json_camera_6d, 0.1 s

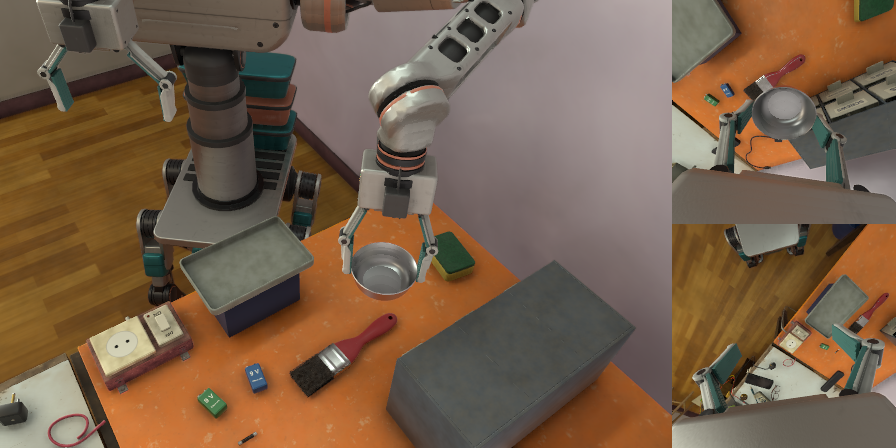R -320 -165 832, -4 69 73, 99 11 -5, 144. L 72 63 841, -6 80 60, 99 11 -5, 97. Camera 874, 4 -69 -72
{"right": {"position": [-0.320, -0.165, 0.832], "rotation": [0.112, -0.719, 0.686, 0.993, 0.106, -0.052], "gripper": 0.144}, "left": {"position": [0.072, 0.063, 0.841], "rotation": [0.104, -0.590, 0.801, 0.993, 0.112, -0.047], "gripper": 0.097}}

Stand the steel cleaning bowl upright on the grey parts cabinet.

{"right": {"position": [-0.321, -0.165, 0.832], "rotation": [0.112, -0.719, 0.686, 0.993, 0.106, -0.051], "gripper": 0.144}, "left": {"position": [0.141, 0.085, 0.821], "rotation": [0.103, -0.587, 0.803, 0.993, 0.106, -0.050], "gripper": 0.084}}
